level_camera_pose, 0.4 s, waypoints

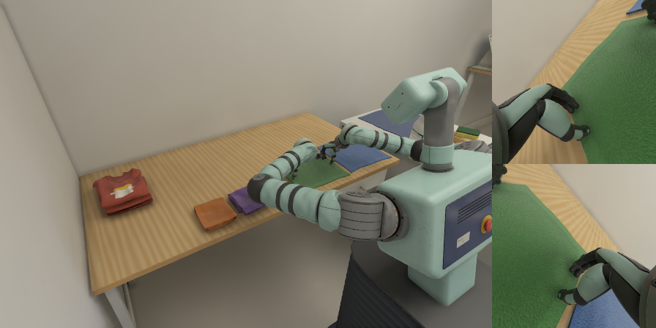R 350 727 1124, -1 100 2, -49 -2 87, 35, tips 13 15 104, 18 64 105, 3 63 105. L 163 728 1020, -1 100 1, 48 2 -87, 35, tips 13 -15 104, 18 -63 105, 3 -63 105. Base. Camera 1523, -2 55 84, 100 4 0
R588682531499600502451498587035t500500500i500500500m500500500 L541682505499600501548502413035t500500500i500500500m500500500 B500500500

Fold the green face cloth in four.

R588683531 L541683505499600501548502413035
